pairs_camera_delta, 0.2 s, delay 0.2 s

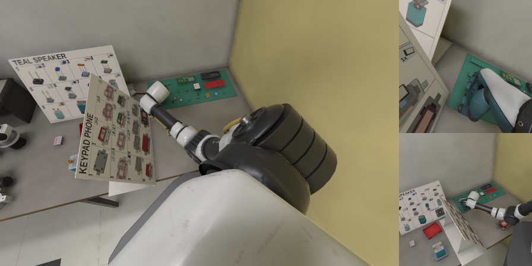R -242 -155 863, -21 53 82, -16 -85 50, 8, tips 18 30 106, 18 64 107, 6 43 74, -10 41 66, -21 39 60. Base. Head -50 60. Camera 684, 0 -50 -87

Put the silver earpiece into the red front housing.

position x=+1 y=+2 z=+2 rotation rx=+0.4 ry=+0.0 rz=+0.0 thumb thumb_x=+0 thumb_y=+0 thumb_z=+0 middle middle_x=+0 middle_y=+0 middle_z=-1 little little_x=+0 little_y=+0 little_z=-1 | base forward=+0 left=+0 turn_left=+0.0 | head pan=+0.0 tilt=-0.1
